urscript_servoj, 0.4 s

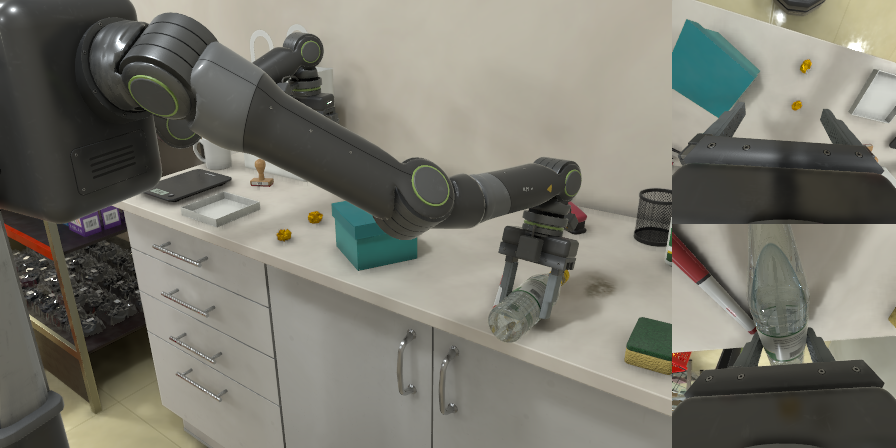R joints 32 44 44 34 -106 -14, 459 -581 36, -35 6 -94, -16 -99 0, 60. L joints 63 -20 55 -3 -114 29, 605 -66 202, 0 0 -100, 0 100 0, 110. Torso joints 862. Camera -450 -821 571, 77 51 -39, 53 -84 -5
servoj([0.5605, 0.7751, 0.7611, 0.5904, -1.8484, -0.2504]) # right
rq_move(116) # right
servoj([1.0986, -0.3476, 0.9519, -0.0475, -1.9918, 0.5076]) # left
rq_move(0) # left
set_torso([0.862])

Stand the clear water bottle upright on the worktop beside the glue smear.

servoj([0.4844, 0.8302, 0.9801, 0.6787, -1.9060, -0.1262]) # right
rq_move(122) # right
servoj([1.0925, -0.3492, 0.9655, -0.0517, -1.9990, 0.5052]) # left
